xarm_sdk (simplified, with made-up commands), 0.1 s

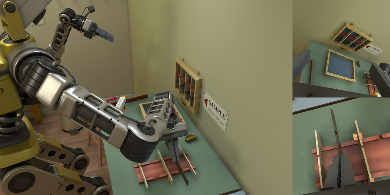R 369 -402 38, -20 -55 -81, -94 33 0, 2. L 432 128 333, 66 -59 -46, -43 -80 41, 110. Base. Camera -51 -844 666, 48 70 -52, 81 -58 -3
right.set_servo_cartesian([369.0, -401.7, 37.7, 179.9, -35.8, -109.5])
right.set_gripper_position(18)
left.set_servo_cartesian([431.6, 128.0, 333.4, 137.7, -52.0, 7.3])
left.set_gripper_position(850)
base.move(0.0, 0.0, 0.0)

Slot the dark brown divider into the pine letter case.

right.set_servo_cartesian([370.6, -399.9, 69.6, 180.0, -35.8, -108.0])
right.set_gripper_position(0)
